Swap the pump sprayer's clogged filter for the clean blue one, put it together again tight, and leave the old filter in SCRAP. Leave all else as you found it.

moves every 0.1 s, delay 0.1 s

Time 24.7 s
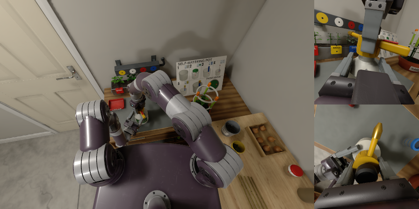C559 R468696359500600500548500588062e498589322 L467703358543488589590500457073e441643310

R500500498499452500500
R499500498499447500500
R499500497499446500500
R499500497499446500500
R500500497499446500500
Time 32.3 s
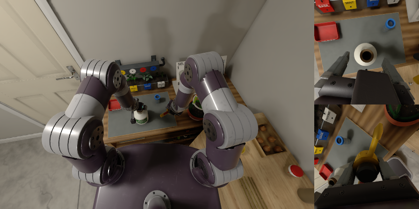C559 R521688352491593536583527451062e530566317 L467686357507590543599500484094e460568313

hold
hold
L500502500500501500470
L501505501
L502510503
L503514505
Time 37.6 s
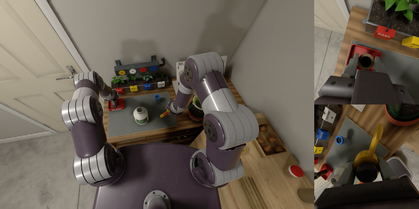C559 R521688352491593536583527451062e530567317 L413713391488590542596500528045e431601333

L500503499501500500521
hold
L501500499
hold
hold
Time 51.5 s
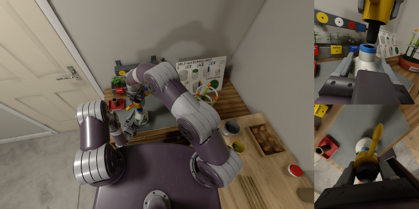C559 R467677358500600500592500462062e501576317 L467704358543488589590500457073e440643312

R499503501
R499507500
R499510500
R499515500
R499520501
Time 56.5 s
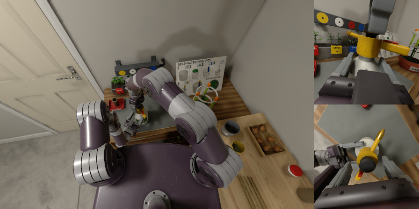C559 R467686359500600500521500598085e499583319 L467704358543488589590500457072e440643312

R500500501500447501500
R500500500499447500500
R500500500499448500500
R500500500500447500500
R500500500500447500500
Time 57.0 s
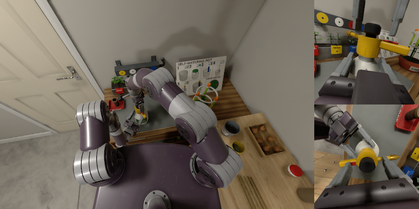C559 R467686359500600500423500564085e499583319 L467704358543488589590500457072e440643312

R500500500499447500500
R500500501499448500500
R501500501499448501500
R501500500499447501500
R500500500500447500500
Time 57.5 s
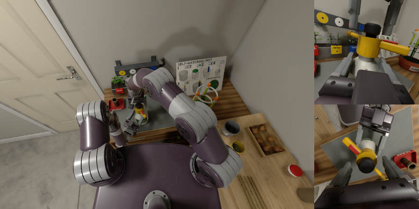C559 R467686359500600500402500481085e500583319 L467704358543488589590500457072e440643312

R500500500500447500500
R500500501500447500500
R500500501499447500500
R500500500499447500500
R500500500500447501500
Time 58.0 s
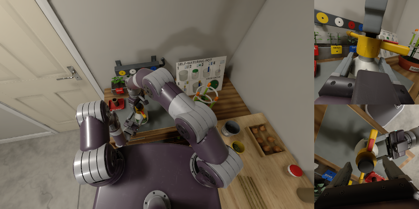C559 R467686359500600500463500407085e499583319 L467704358543488589590500457072e440643312

R501500500500448501500
R501500500500448500500
R500500501500447500500
R500500501499447500500
R500500500499447500500
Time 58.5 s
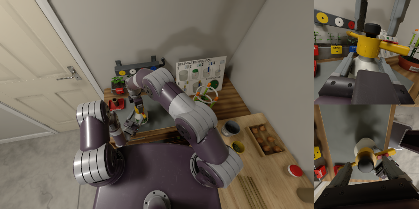C559 R467686359500600500557500418085e500583319 L467704358543488589590500457072e440643312

R500500500500447500500
R500499500500447501500
R500499500499447501500
R501500501500447500500
R501502501500450500500
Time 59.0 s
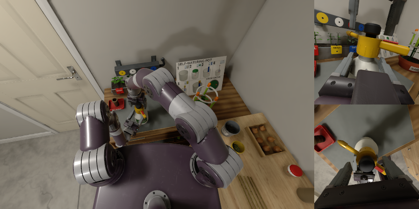C559 R467686359500600500600500503085e500583319 L467704358543488589590500456072e440643312

R500508500500462500500
R500516500500476501500
R500524500500488501500
R501527500
R500518500500500500500
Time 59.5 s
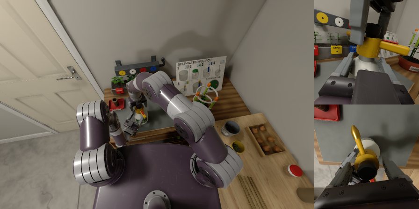C559 R467696359500600500590500543085e498590320 L467704358543488589590500457072e440643312

hold
hold
R501500500500500500460
R501500500500500500460
R501500501500500500460
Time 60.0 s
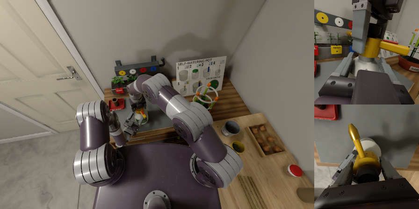C559 R467697359500600500590500543062e498592321 L466704358543488589590500457072e440643312

R499500500500500500490
R499500500500500500490
R499500500500500500490
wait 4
R499500500500512500500
R499500500500525500500
R500500500500539500500
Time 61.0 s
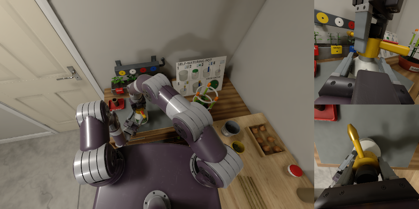C559 R467697359500600500596500526061e498592321 L466704358543488589590500457072e440643312

R500500500500550499500
R500500500500555499500
R500500500500555499500
R501500500500555499500
R501500500500555499500
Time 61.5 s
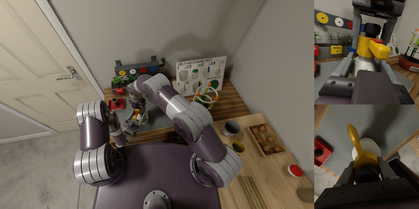C559 R466697359499600500581501441061e498592321 L467704358543488589590500457072e440643312

R501500500500555499500
R502500499500555499500
R502500499500554498500
R502500499500555498500
R502500498500555499500
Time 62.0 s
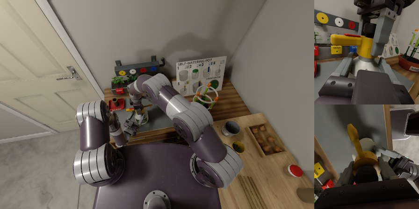C559 R466698359499600500491500400062e498592321 L467704358543488589590500456072e440643312

R502500498499555499500
R502500498499555499500
R502500497499555499500
R501500497499555499500
R501500497499555499500
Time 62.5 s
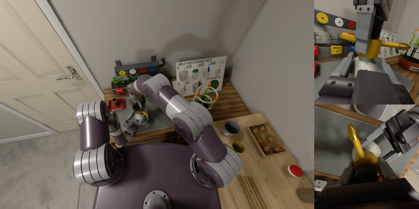C559 R467698359499600501405500467062e498592321 L467704358543488589590500456072e440643311

R501500497499555499500
R501500497499555499500
R500500497499555499500
R500500497499555499500
R500500497499555499500
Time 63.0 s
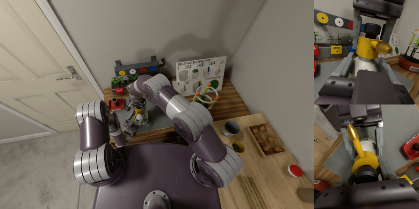C559 R467698359500600501424499565062e498592321 L466704358543488589590500457072e440643311

R500500497499555499500
R499500497499555499500
R499500498499555499500
R499500498499555500500
R499500498499553500500
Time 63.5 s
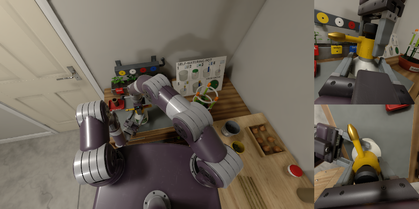C559 R467698359500600501518499598062e498592321 L466704358543488589590500457072e440643312

R499500499499543500500
R499500499499531500523
R499500499499517500500
hold
hold
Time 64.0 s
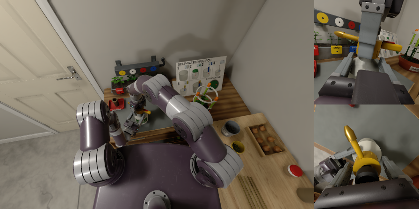C559 R467698359500600500563500578084e498592321 L467704358543488589590500457072e440643312

R500498500
R500488500500500500500
R500478501500499500500
R501475501500492500500
R501477500500483500500
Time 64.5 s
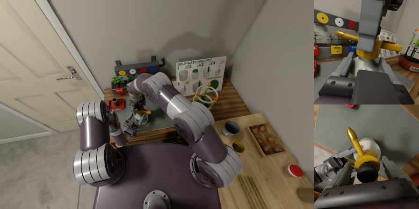C559 R467691359500600500559500581084e499587320 L467704358543488589590500457072e440643312

R500486500500469500500
R500496500499457500500
R500500501499451500500
R500500501500450500500
R500500500500450500500
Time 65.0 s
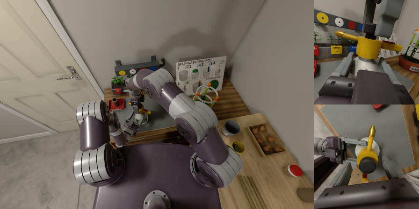C559 R467687359500600500495500600085e500584319 L467704358543488589590500457072e440643312

R501500500499450500500
R501500501499450500500
R500500501500451501500
R500500500500451501500
R500500500499450500500
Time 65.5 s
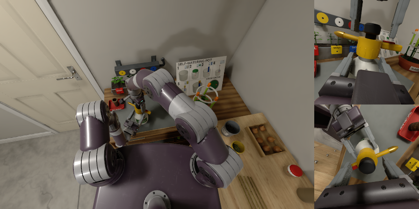C559 R467687359500600500412500548085e500584319 L467704358543488589590500457072e440643312

R501500500499450500500
R501500500500450500500
R501500500500450500500
R500501500499452500500
R500508501499463500500
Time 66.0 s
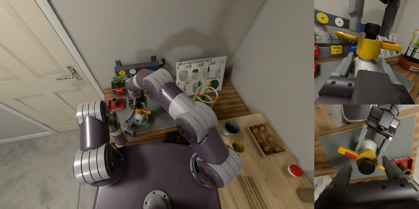C559 R467687359500600500409500458085e500584319 L467704358543488589590500457072e440643312

R500517501500477501500
R501524500500489500500
R501526500500496500500
R500517500
R500506500
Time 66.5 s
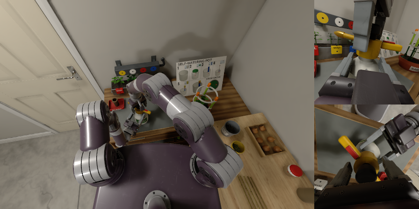C559 R467698358500600499421500439084e498593321 L467704358543488589590500457072e440643312

hold
R501500500500501500460
R501499500500501500460
R500500500500500500460
R499500500500500500460
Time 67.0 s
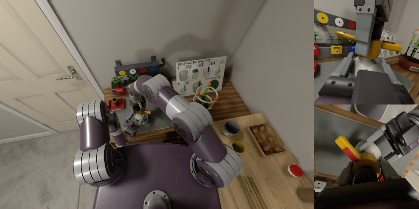C559 R467698359500600500420500440061e498593321 L466704358543488589590500457072e440643312

R499500500500500500490
R499500500500500500490e498496501
R500500500500500500490e498498501
Re498499500
hold
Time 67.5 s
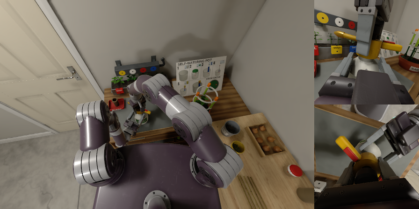C559 R467699359500600500420500440062e498592321 L466704358543488589590500457072e440644312

hold
hold
R499500500500511500500
R499500500500524500500
R500500500501538500500
R500500500501549500500
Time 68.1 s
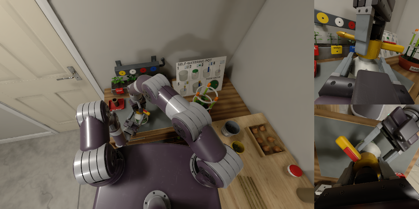C559 R467699359500600500408500460062e498592321 L466704358543488589590500457072e440644312

R500500500501554499500
R500500500501554499500
R501500500500554499500
R501499500500554499500
R501499500500554499500
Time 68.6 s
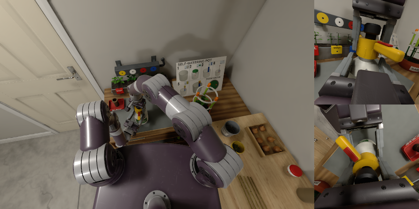C559 R466699359499600500424499565062e498593321 L467704358543488589590500457072e440644312

R502499500500552499500
R502499499500543499500
R502499499500533498500
R502499499499527499500
R502499499499523499500
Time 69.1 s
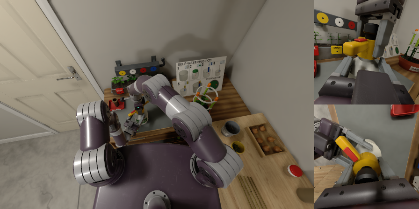C559 R466699359499600500484499599062e498593321 L467704358543488589590500457072e440644311

R502499498499518499500
R502499498499516499500
R502499498499511499500
hold
hold
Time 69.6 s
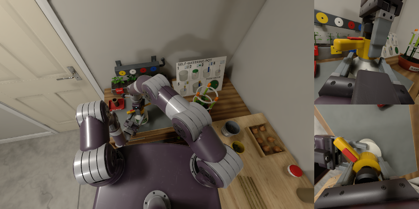C559 R467699359500600500509500600062e498593321 L467704358544488589590500456072e440644311

R501499498499502500532 L500507500496499501522
hold
R501499500500502500500
hold
R501498498 L501499498
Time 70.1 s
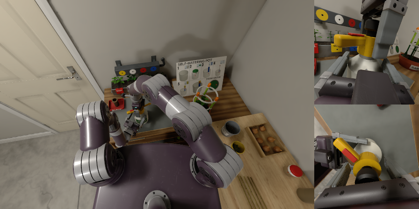C559 R467699358500600500511500599094e498592320 L467706357543491590590499457094e440644311

R501494498 L500497494
R501489498 L497495490
R501481499 L493493484497500502500
R502473498501500501500 L490491476493500504500
R505468494503500502500 L487489471490500505500
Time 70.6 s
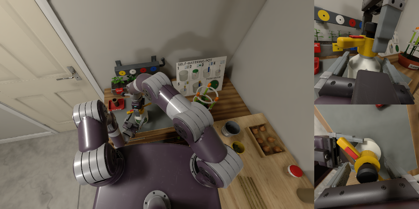C559 R467693358500600500511500599094e499586318 L464704352543496590590500457094e434638309

R509467489505500504500 L488490470488500506500
R513470484508500507500 L491492477490500505500
R516473481510500508500 L495495485494501503500
R517476481511500508500 L499497493e489495499
R515479483510500508500 L501499498499500500500
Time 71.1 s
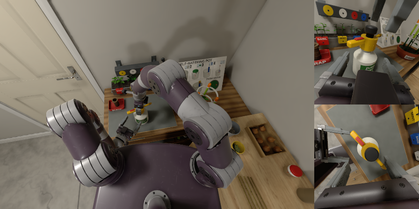C559 R473677352489598514512487598094e508564308 L459700341543514589590500457094e422627304

R511485487507500506500
R507490491504500504500
R503495495
hold
hold
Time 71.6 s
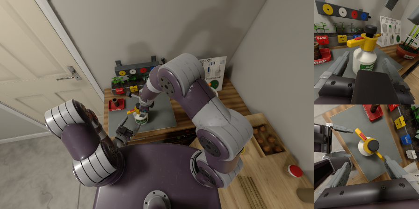C559 R476671347480595524513478597094e512558303 L459700341543514589590500457094e422627305

hold
hold
R502499498
R503499497 L502499499
hold
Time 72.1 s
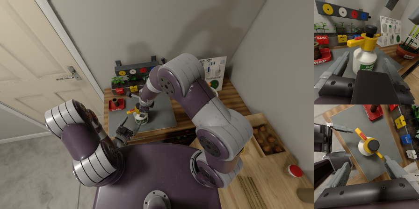C559 R477671346481595524513479597094e512558303 L459700341543514589590500457094e422627305

hold
hold
hold
hold
hold
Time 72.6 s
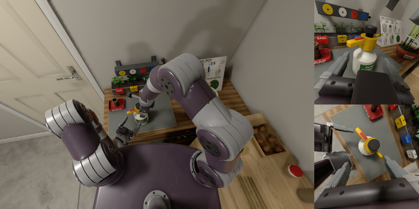C559 R477671346481595524513479597094e512558303 L459700341543514589590499457094e423627305

R501499499
hold
hold
hold
hold
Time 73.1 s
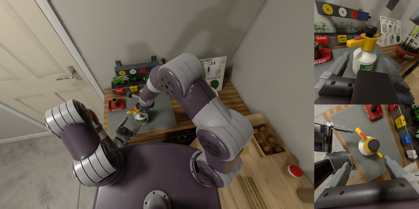C559 R477671346481595524513479597094e512558303 L459700341543514589590499457094e423627305

done
